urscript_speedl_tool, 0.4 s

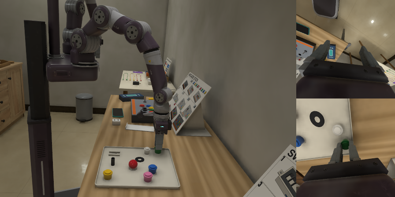R 80 480 927, 0 100 0, -8 0 100, 23. L -353 210 1696, 0 100 0, -41 0 91, 94. Base. Camera 1380, 2 28 96, 100 -7 0

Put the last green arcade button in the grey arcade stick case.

speedl(in_tool([0.001, 0.001, -0.022, 0.00, 0.00, 0.00]), a=5) # right
rq_move(255) # right
speedl(in_tool([0.000, 0.000, 0.000, 0.00, 0.00, 0.00]), a=5) # left
rq_move(0) # left
set_base([0.000, 0.000, 0.000])
